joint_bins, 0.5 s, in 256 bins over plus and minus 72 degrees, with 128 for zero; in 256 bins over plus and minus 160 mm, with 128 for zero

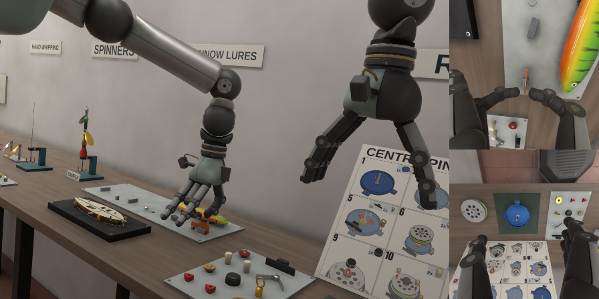R joints -16 107 3 123 -70 7 37, 374 -454 238, 0 0 -100, 0 100 0, 126, tips 0 -75 145, 23 74 147, 0 74 147, -23 74 147. L joints 75 -14 -111 38 -70 7 -39, 554 -67 42, -7 0 -100, 99 -8 -7, 13, tips 0 16 129, 23 -100 131, 0 -14 131, -23 -100 132. Torso joints 818. Base. Camera -149 -572 324, 83 55 -13, 56 -82 13

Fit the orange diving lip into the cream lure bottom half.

128 128 128 128 128 128 128 255 128 128 128 128 128 128 128 128 128 128 128 128 124 124 124 119 131 130 125 26 128 128 128 128 128 128 128 128 128 128 128 128 128 128 128 128
